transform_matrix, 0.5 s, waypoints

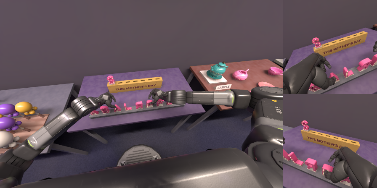R 422 -126 865, 0 50 -87, 100 0 0, 17, tips 15 24 124, 15 70 126, 6 43 74, -10 40 66, -22 39 59. L 420 115 882, 1 -43 -90, -100 -1 0, 17, tips 15 -24 124, 15 -69 125, 6 -43 74, -10 -40 66, -22 -39 60. Base. Head -8 52. Camera 73 -11 1416, 60 -9 -80, -15 -99 0
right matrix: -0.003 1.000 -0.001 0.422 0.867 0.003 0.499 -0.126 0.499 0.001 -0.867 0.865; gripper: 0.017; thumb: 0.015 0.024 0.124; index: 0.015 0.070 0.126; middle: 0.006 0.043 0.074; ring: -0.010 0.040 0.066; little: -0.022 0.039 0.059
left matrix: 0.004 -1.000 0.005 0.420 -0.905 -0.006 -0.426 0.115 0.426 -0.003 -0.905 0.882; gripper: 0.017; thumb: 0.015 -0.024 0.124; index: 0.015 -0.069 0.125; middle: 0.006 -0.043 0.074; ring: -0.010 -0.040 0.066; little: -0.022 -0.039 0.060
base: 0.000 0.000 0.000
head: -0.146 0.907

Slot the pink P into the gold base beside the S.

right matrix: -0.003 1.000 -0.001 0.422 0.867 0.003 0.499 -0.127 0.499 0.001 -0.867 0.855; gripper: 0.003; thumb: 0.015 0.032 0.124; index: 0.016 0.058 0.126; middle: 0.006 0.044 0.074; little: -0.021 0.039 0.060
left matrix: 0.004 -1.000 0.004 0.420 -0.905 -0.005 -0.426 0.115 0.426 -0.002 -0.905 0.882; gripper: 0.018; thumb: 0.014 -0.024 0.124; index: 0.016 -0.069 0.125; middle: 0.006 -0.043 0.075; ring: -0.010 -0.041 0.066; little: -0.021 -0.039 0.059
head: -0.144 0.906
